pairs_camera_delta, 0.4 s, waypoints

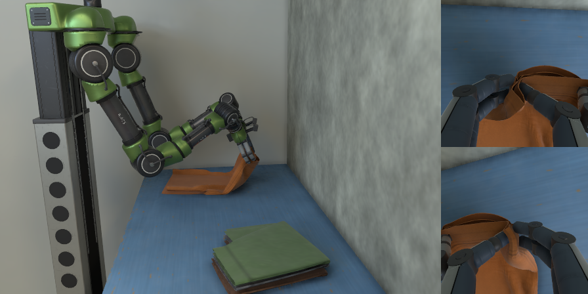R 122 48 1703, 43 86 26, -5 31 -95, 2, tips 0 -11 142, 12 6 142, -12 10 144. L 128 21 1812, 42 90 14, -6 18 -98, 1, tips 0 10 142, 12 -8 144, -12 -8 144. Base. Camera 1408, -3 -97 -24

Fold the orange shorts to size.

R: position x=-4 y=-2 z=-1 rotation rx=+0.0 ry=+0.1 rz=-0.2 grip=-2 thumb thumb_x=+0 thumb_y=+24 thumb_z=-14 index index_x=+0 index_y=-14 index_z=-7 middle middle_x=+0 middle_y=-19 middle_z=-9 | L: position x=-4 y=-3 z=+0 rotation rx=-0.1 ry=+0.1 rz=-0.4 grip=-1 thumb thumb_x=+0 thumb_y=-23 thumb_z=-14 index index_x=+0 index_y=+17 index_z=-8 middle middle_x=+0 middle_y=+18 middle_z=-9 | base forward=-87 left=+2 turn_left=-0.1
